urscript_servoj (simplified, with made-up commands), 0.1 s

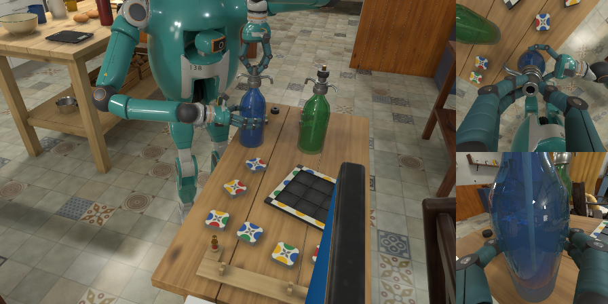R joints 47 39 -52 104 111 -25 23, 412 87 110, 10 98 -18, 100 -10 1, 86, tips 0 -53 145, 12 50 146, -12 50 146. L joints 110 55 -67 110 -74 97 -12, 411 86 290, 0 0 -100, -5 -100 0, 13, tips 0 16 145, 12 -14 146, -12 -16 146. Torso joints 452. Base. Camera 1368 -351 708, -76 28 -59, 34 94 1
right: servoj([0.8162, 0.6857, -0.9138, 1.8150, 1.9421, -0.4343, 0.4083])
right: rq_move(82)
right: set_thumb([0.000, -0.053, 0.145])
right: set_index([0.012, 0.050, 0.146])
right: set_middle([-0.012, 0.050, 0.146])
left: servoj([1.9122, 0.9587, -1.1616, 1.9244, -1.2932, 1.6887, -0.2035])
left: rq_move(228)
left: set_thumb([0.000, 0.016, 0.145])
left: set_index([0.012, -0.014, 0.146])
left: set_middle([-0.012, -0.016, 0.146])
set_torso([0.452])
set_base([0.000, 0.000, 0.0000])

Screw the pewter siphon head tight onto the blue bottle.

right: servoj([0.8165, 0.6851, -0.9130, 1.8135, 1.9460, -0.4392, 0.4096])
right: rq_move(112)
right: set_thumb([0.000, -0.022, 0.141])
right: set_index([0.012, 0.026, 0.145])
right: set_middle([-0.012, 0.025, 0.144])
left: servoj([1.8762, 0.9455, -1.1103, 1.9322, -1.3111, 1.7238, -0.6569])
left: rq_move(255)
left: set_thumb([0.000, -0.008, 0.133])
left: set_index([0.012, 0.003, 0.139])
left: set_middle([-0.012, 0.003, 0.138])
set_base([0.000, 0.000, 0.0001])
